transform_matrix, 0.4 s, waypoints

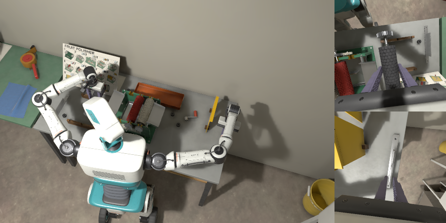R 353 -601 94, -25 4 -97, -20 -98 1, 19. L 448 235 219, 1 7 -100, 15 99 7, 57. Base. Camera -559 -346 1832, 52 6 -85, 15 -99 2
right matrix: 0.946 -0.203 -0.254 0.353 -0.198 -0.979 0.045 -0.601 -0.258 0.008 -0.966 0.094; gripper: 0.019
left matrix: -0.989 0.151 0.007 0.448 0.151 0.986 0.071 0.235 0.003 0.071 -0.997 0.219; gripper: 0.057
base: 0.000 0.000 0.000

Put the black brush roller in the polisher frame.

right matrix: 0.946 -0.203 -0.254 0.353 -0.198 -0.979 0.046 -0.602 -0.258 0.007 -0.966 0.094
left matrix: -0.989 0.143 0.034 0.459 0.147 0.971 0.189 0.094 -0.006 0.192 -0.981 0.212; gripper: 0.047
